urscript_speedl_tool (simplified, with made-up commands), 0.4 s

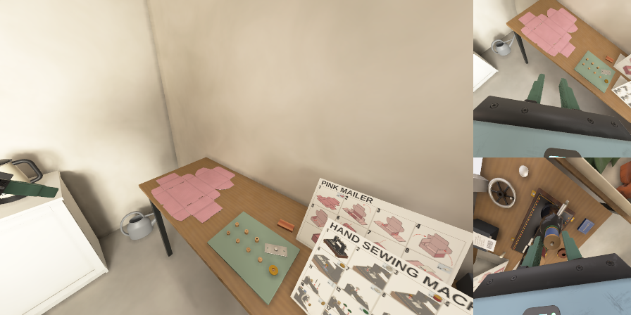R 841 386 -150, -1 100 -1, 4 -1 -100, 39. L -408 210 263, 18 73 66, 97 -1 -25, 30. Base. Camera 1463, 0 45 89, 100 0 0

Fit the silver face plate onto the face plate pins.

right: speedl(in_tool([0.000, 0.000, -0.015, 0.00, 0.00, 0.00]), a=5)
right: rq_move(152)
left: speedl(in_tool([0.000, 0.000, 0.000, 0.00, 0.00, 0.00]), a=5)
left: rq_move(186)
set_base([0.000, 0.000, 0.000])
